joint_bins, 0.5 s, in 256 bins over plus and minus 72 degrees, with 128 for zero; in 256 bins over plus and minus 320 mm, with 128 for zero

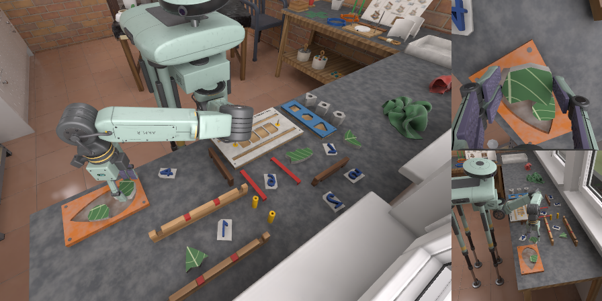R joints 9 117 74 93 62 103 11, 449 -421 111, 0 0 -100, 86 -51 0, 64. Torso joints 413. Base. Camera 892 -334 638, -57 34 -75, 54 84 -2

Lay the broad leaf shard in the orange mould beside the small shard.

143 124 140 121 134 121 73 109 128 128 128 128
